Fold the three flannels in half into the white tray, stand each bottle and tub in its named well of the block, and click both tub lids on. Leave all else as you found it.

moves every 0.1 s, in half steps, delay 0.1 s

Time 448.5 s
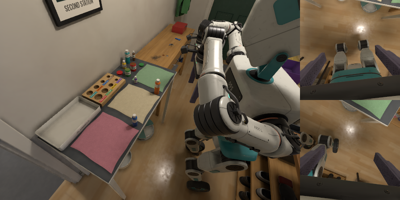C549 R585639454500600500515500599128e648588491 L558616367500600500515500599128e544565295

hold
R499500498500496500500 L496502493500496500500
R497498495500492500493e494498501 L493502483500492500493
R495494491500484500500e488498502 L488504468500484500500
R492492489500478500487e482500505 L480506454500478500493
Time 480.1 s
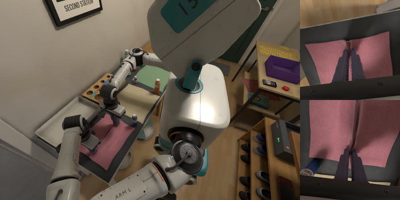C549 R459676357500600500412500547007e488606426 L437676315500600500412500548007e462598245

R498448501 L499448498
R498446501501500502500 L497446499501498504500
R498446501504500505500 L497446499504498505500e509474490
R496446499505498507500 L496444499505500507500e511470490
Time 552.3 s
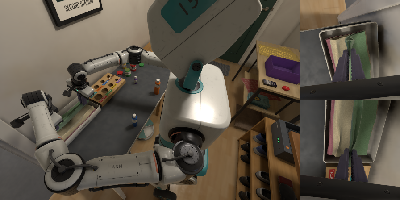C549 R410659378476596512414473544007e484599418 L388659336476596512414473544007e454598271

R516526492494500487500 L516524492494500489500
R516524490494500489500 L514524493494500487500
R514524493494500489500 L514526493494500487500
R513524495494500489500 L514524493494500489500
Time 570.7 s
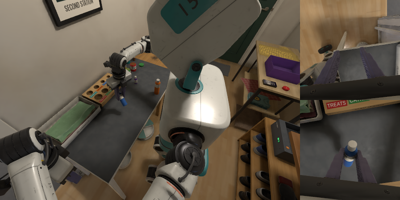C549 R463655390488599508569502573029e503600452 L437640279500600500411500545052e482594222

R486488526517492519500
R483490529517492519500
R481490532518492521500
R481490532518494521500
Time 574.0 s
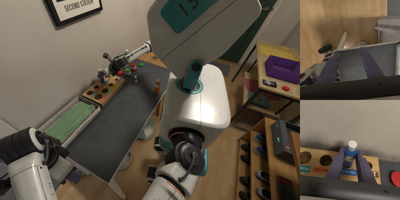C549 R419658445432564535546500589029e523604468 L437640279500600500411500545052e482594222

R500508500
R500510500e497498499
R500512500e497496499
R499510498
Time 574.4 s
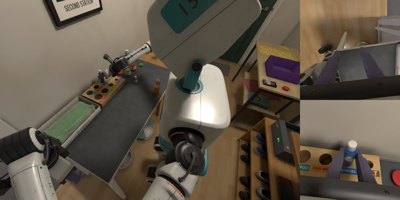C549 R419661444432564535546500589029e523604467 L437640279500600500411500545052e482594222

R500512500
R501512502
R500512500
R500510500
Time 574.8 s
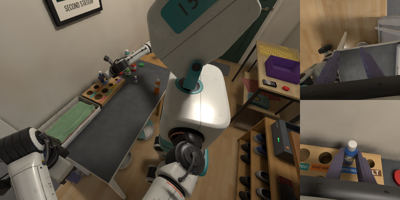C549 R419663444432564535546500589029e522605467 L437640279500600500411500545052e482594222

R500510500
R500508500
R500506500
hold
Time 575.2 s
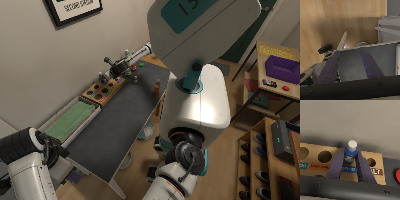C549 R419665444432564535546500589029e522606467 L437640279500600500411500545052e482594222

hold
R502500499500500500514
hold
R500500500
hold
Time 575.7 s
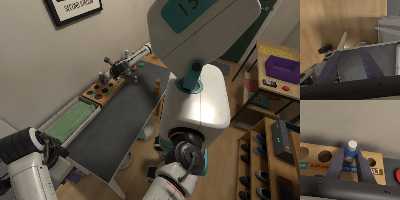C549 R419665444431564535546500589034e522606467 L437640279500600500411500545052e482594222

hold
hold
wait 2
R509490495
R519480487
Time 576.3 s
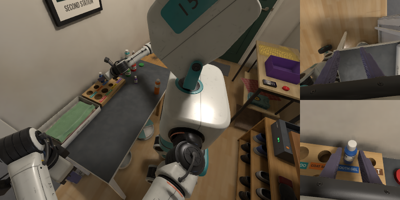C549 R419665444432564535546500589043e522606467 L437640279500600500411500545052e482594222

R530470483
R542462481499498498503
R554460484498488494500
R562462489499478490504
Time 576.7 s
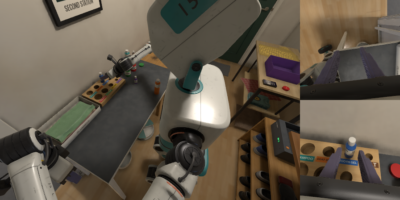C549 R429656440431565532542500591046e529602470 L437640279500600501411500545052e482594222

R568466496498474488500
R573466498498472488500e594478527
R576468499497470486500
R579470502497470486505
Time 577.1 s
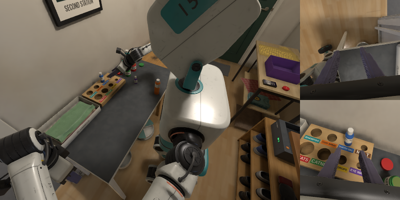C549 R445649439432572517522498597047e548599476 L437640279500600501411500545052e482594222

R580472504497470486500
R579476502497470486500
R577480501497470486500
R574486500497470486503
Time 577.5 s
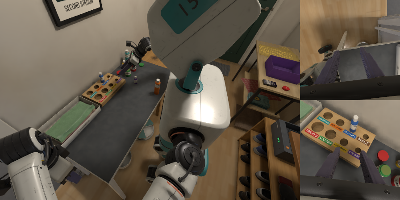C549 R462643440438578501500499600052e569601476 L437640279500600501411500545052e482594222

R571492497500470487500
R570496493501470489500
R569500491501470491500
R569500491502468493500
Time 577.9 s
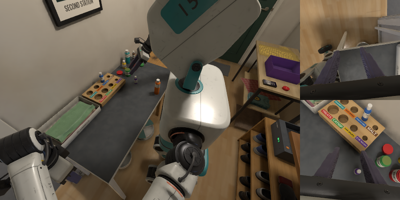C549 R476642439444582489480499598055e579603474 L437640279500600501411500545052e482594222

R571500492502468495500
R571500492502468495500e549524477
R571502491504468494500
R571502491504468494500
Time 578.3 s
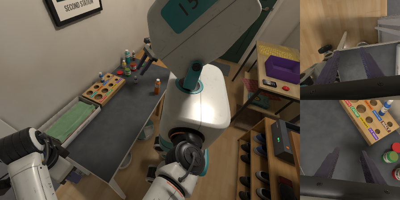C549 R493642436452585478454497589055e595609468 L437640279500600500411500545052e482593222

R569502491502468493500
R567500492502468493500
R563500493504468494500e524520483
R559500493504470494500
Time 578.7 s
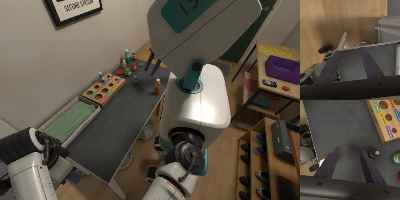C549 R508642434462587469434497575055e603613463 L437640279500600500411500545052e482594222

R552502493504470492500
R545502495504468494500
R539502495502468495500
R532502495502470493500
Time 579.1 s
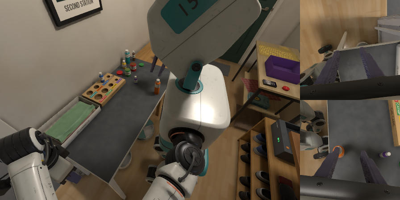C549 R519643433473589464418498557055e605614461 L437640279500600500411500545052e482594222

R522508490502472495500
R511520482503476497500
R504548469501482497500e496502501
R500570464500486500500e506504494
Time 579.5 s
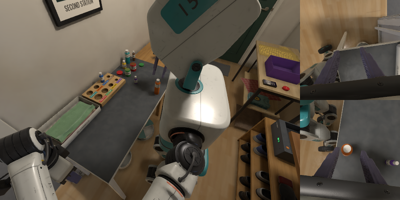C549 R522648428483591461409500541055e603614463 L437640279500600500411500545052e482594222

R500572475500492500500e514502491
R501564491
R500550500
R499536503501500502500
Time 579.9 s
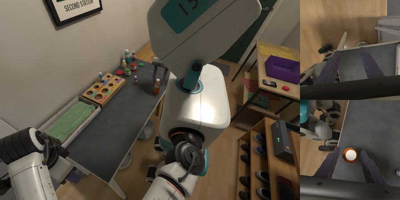C549 R522662425485590460407501537055e606613461 L437640279500600500411500545052e482594222

R500518500
hold
R500500500
hold
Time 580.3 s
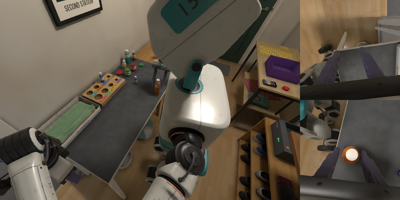C549 R522665425484590461407500537055e606613460 L437640279500600500411500545052e482594222

R500500500500500500460
R500500500500500500460
R500500500500500500460
R500500500500500500460
R500500500500500500490
R500500500500500500490
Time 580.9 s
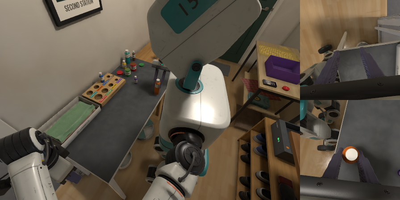C549 R522665425484590461407500537035e606613460 L437640279500600500411500545052e482594222

R500500500500500500490
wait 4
R500486500
R500472500500502500500
R496464499500508500500
R489462498500514500500e487504506
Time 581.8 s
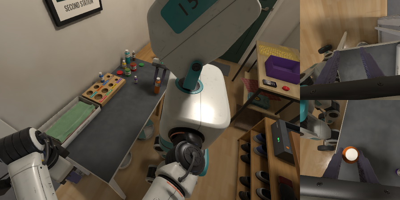C549 R521661425483591461408500539035e606613460 L437640279500600500411500545052e482594222

R474466498500520500500e479502513
R461470497500526500500
R452474495498528501500
R447480495498528501500
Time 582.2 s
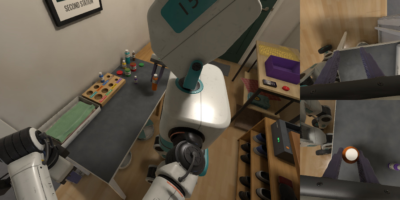C549 R513653425476591465417500556035e600612465 L437640279500600500411500545052e482593222

R447486495500528500500
R449490494500528500500
R451494492500528500500
R452496491501530502500
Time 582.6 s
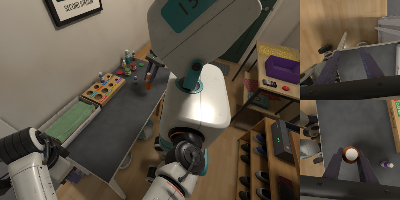C549 R502651423470591471431501572035e590607470 L437640279500600500411500545052e482593222

R451496487501530502500
R451496485498528501500
R451496485500528500500
R451496485501528502500
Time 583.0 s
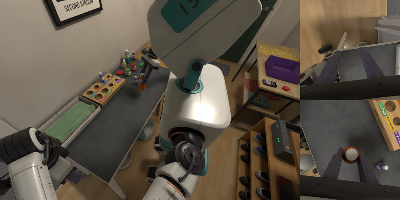C549 R491650420464591478449500586035e578602475 L437640279500600500411500545052e482593222

R450498483501528502500
R450498483498530501500
R449498486498530501500
R447496488500528500500
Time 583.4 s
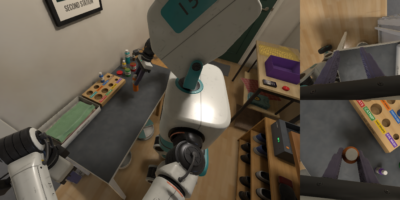C549 R480650417460591487469500595035e562598477 L437640279500600500411500545052e482593222

R446496489500528500500e424474494
R444498492501528502500e429474491
R446498497501528502500
R446500502500528500500
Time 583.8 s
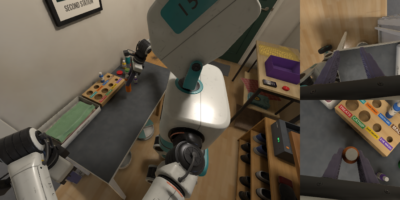C549 R468649416458591496490500600035e545593475 L437640279500600500411500545052e482594222

R442500505500528500500
R441498507500526500500
R438498511501522502500
R435500514501520502500
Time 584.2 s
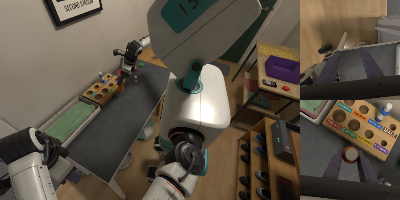C549 R455649417458591504510500600035e532591471 L437640279500600500411500545052e482594222

R431500515501522502500e452488476
R429498514499522503500e450488473
R427498515501520502500e450492471
R427500516500520500500e452496470
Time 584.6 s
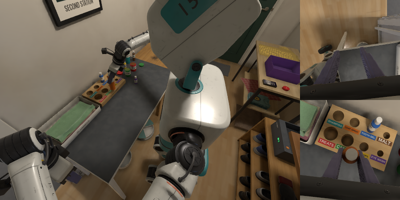C549 R439649421459591511526500597035e521589465 L437640279500600500411500545052e482593222

R426500517501520502500e450500466
R426500517501520502500e452500464
R426500519501518502500e453498461
R429502520501514502500
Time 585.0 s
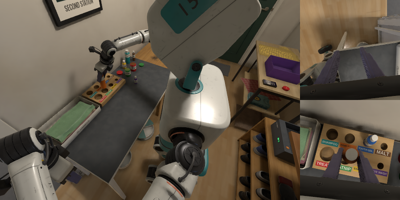C549 R423650425462591517540500591035e510588457 L437640279500600500411500545052e482594222

R436508524501510502500
R447514525501506502500
R467518515
R489520506
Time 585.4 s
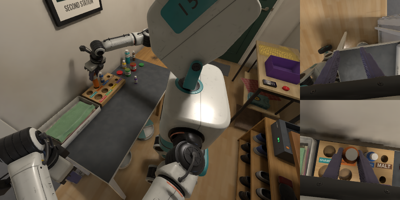C549 R411653429463591519545500589035e503591451 L437640279500600500411500545052e482594222

R498512501501500502500
R500504500
hold
hold
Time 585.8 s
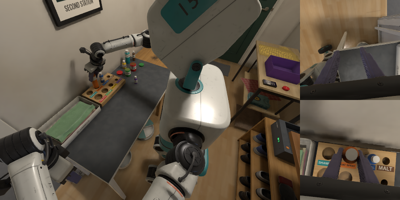C549 R411655429462590520545500589035e503592451 L437640279500600500411500545052e482594222

R500500500
R500502500
R500506500
R500508500
R500510500
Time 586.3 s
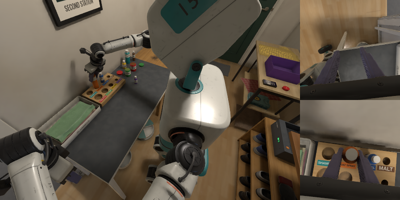C549 R411656430462590519545500589035e503593451 L437640279500600500411500545052e482594222

R502512499
R502512499
R500510500
R500510500
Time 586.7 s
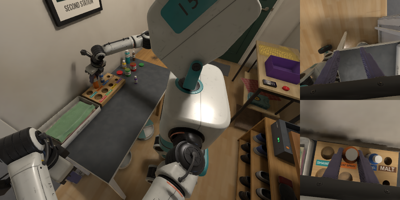C549 R411659430462590520545500589035e503594452 L437640279500600500411500545052e482594222

R500510500
R500510500
R500510500
R500508500
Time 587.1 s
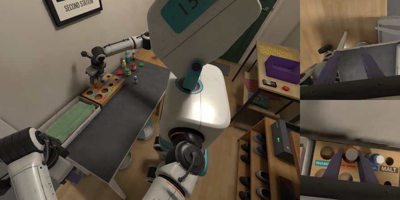C549 R411661430462590519545500589035e503595452 L437640279500600500411500545052e482594222

R500504500
hold
hold
R500500500500500500514
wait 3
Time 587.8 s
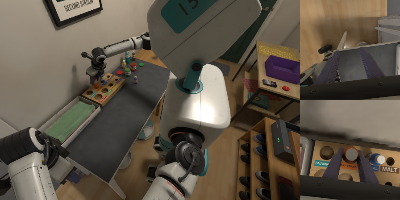C549 R411662430462590519545500589037e503595452 L437640279500600500411500545052e482594222

hold
hold
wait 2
R508490493
R517478488
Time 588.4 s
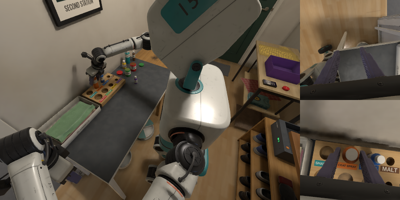C549 R411661429462590520545500589049e503595452 L437640279500600500411500545052e482594222

R528466484e514474510
R538462487
R549464500499500498500
R553470513496500495503
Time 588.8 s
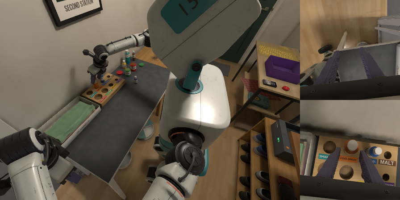C549 R418654426462590520545500589049e508590456 L437640279500600500411500545052e482594222

R558474533
R560478547498500494505
R557484555498500494500
R549490557498500494500
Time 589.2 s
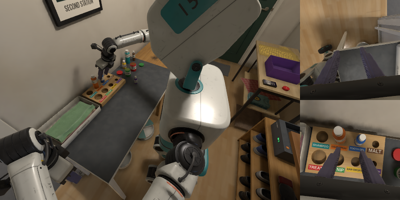C549 R431648434464592518545500589054e520589464 L437640279500600501411500545052e482594222

R544498559e552498529
R540500560
R537500564
R538502567
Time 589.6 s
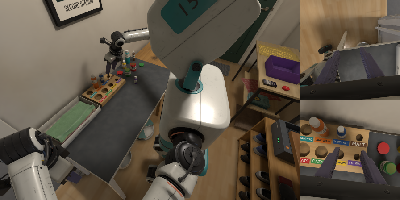C549 R441648447466592517545500589054e532590471 L437640279500600501411500545052e482594222

R537502570
R535502572
R536502574
R535502577
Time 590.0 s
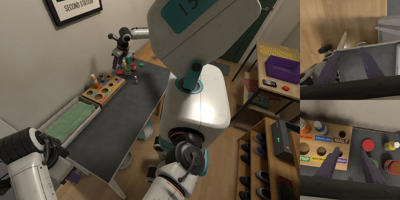C549 R449648463466593517545500589054e545594475 L437640279500600501411500545052e482594222

R534500579
R534502579
R531502578
R529502577
